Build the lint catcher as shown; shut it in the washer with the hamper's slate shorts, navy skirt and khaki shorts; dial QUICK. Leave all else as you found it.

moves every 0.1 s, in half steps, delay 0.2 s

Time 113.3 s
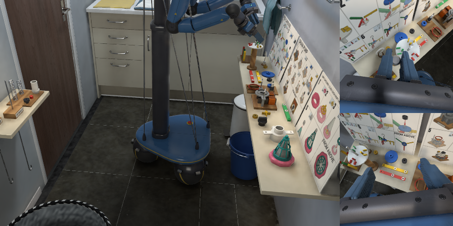C533 R625660685569568525535500406094e512644691 L641662753541570442418500443019e543648792

B500459500
B500456500
B500454501
B500452501
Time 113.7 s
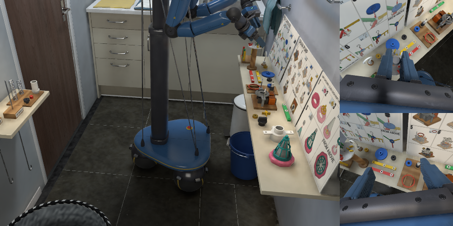C533 R623660668569568525535500406094e510644675 L640662735541571442418500443019e541648775

B501449500
B501446500
B501445501
B500444501
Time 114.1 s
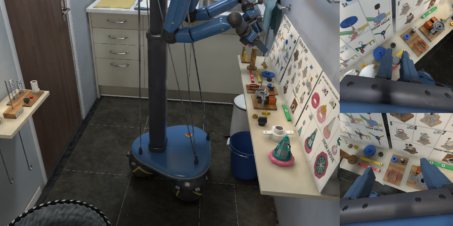C533 R621660646569568526535500406094e507644653 L637662714541570442418500443019e538648754

B500442500
B500441500
B501441501
B501440501
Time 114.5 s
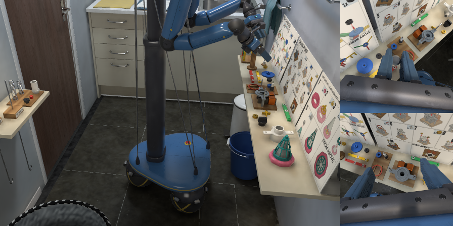C533 R619660624568568526535500406094e505644628 L634662692541571442418500442019e535648729

B500439501
B500440501
B501440500
B501441500
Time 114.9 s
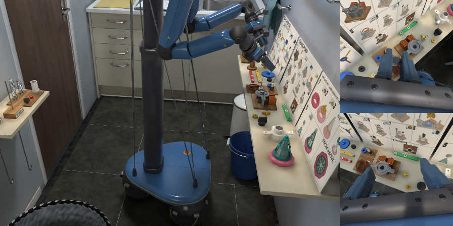C533 R615660594568568526535500406094e502644602 L631662662541571442418500442019e532648702

B500441501
B500442501
B500444500
B500446500
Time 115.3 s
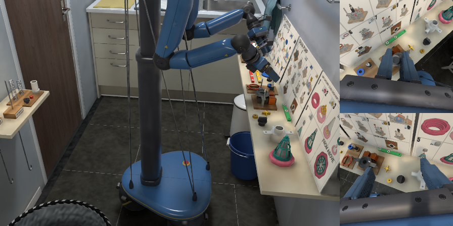C533 R612660568568568526536500407094e499644575 L628662636541571442419500442019e529648676

B501447501
B501449501
B500451500
B500454500
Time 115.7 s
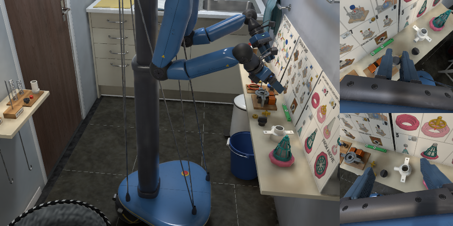C533 R610660544568568526536500407094e496644551 L625662612541571443419500442019e526648652

B501456501
B500459501
B500462500
B500465500
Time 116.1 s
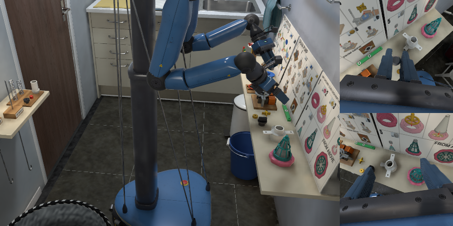C533 R608660524568568526536500407094e494644530 L623662592542571443419500442019e524648631

B500469500
B500472500
B501475500
B501479501
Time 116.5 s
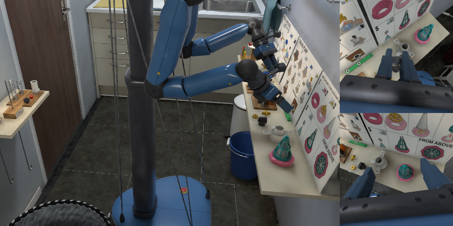C533 R606660509568568526536500407094e492644514 L621662577542571443419500442019e522648615

B500483500
B500487500
B500491500
B500495500
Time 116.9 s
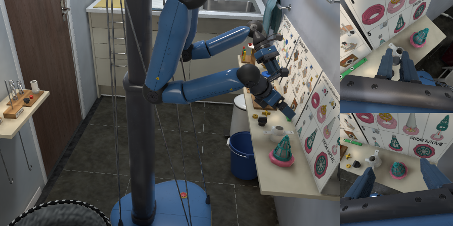C533 R605660500568568526536500407094e492644505 L621662568541571443419500442019e521648606

hold
hold
hold
hold
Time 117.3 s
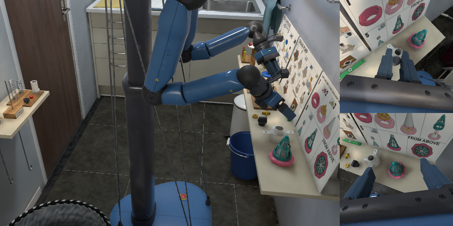C533 R605660498568568526536500407094e491644502 L620662566542571443419500442019e521648603

hold
R499516479502486496500 L499516458500510500500
R498530463506470494500 L499534416500518500500
R501534457506466491500 L500542403500520500500
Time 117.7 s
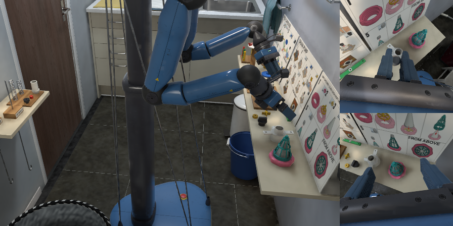C533 R605661498568568528538500407094e491644502 L621662565541570442418500442019e521648603

R501536457506466491500 L502542402500522500500
R498536456506466491500 L502540402498522501500
R498534456505466492500 L500538403498520501500
R497532457505466492500 L499540404500520500500
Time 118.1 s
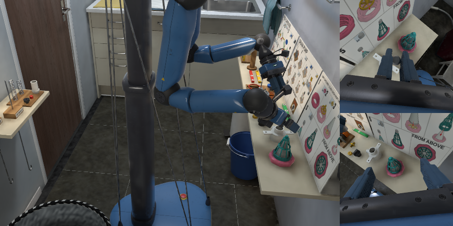C533 R605669489562562548560501420094e501646505 L620671544531571437410500456019e526648603

R496530460505468492500 L499540404499522498500
R496518474502480496500 L499540404499522498500
R499506491 L499540408500520500500
L499544427498516501500
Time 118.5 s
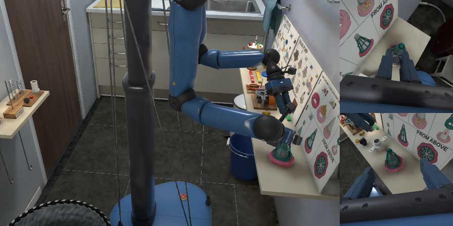C533 R604675480553556564578500437094e515648498 L620681523520571432404500471019e536648599

L498544452498512501500
L498528475
L500508493500502500500
hold
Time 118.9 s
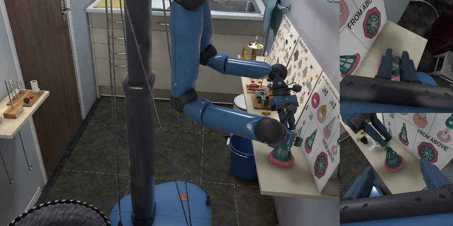C533 R604676479552556565578500438094e516648496 L620690508512571430402499482019e545646593

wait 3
L498500501
hold
L498498501
hold
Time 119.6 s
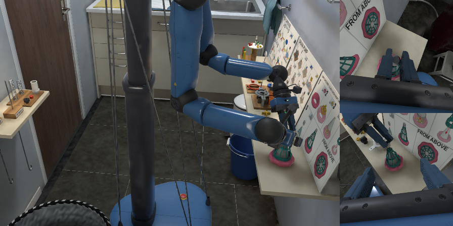C533 R604676479552556565578500438094e516648496 L620691508512571430402499482019e546646592

hold
hold
L500504500
L503508501
L503510501
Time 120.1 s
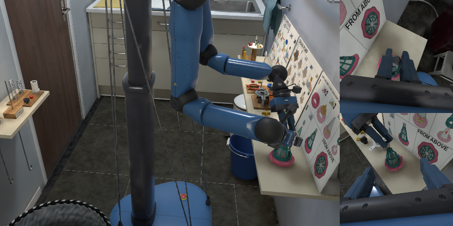C533 R604676479552556565578500438094e516648496 L620690508512571430402499482019e545646592

L500512500
L500512500
L500510500
L500506500
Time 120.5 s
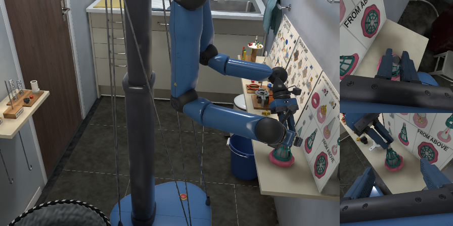C533 R604676479552556565578500438094e516648496 L620692508512571430402499482019e546646592

L500506500
L498508501
L498508501
L500508500
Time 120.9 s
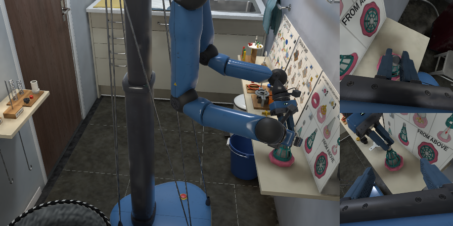C533 R604676479552556565578500438094e516648496 L620695508512571430402499482019e546646592

L500508500
L498510501
L498512501
hold
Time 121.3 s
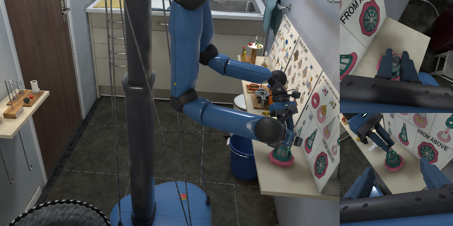C533 R604675479552556565578500438094e516648496 L620696508512570430402499482019e546646592

hold
L500506500
L498500501
L498494501
L500490500
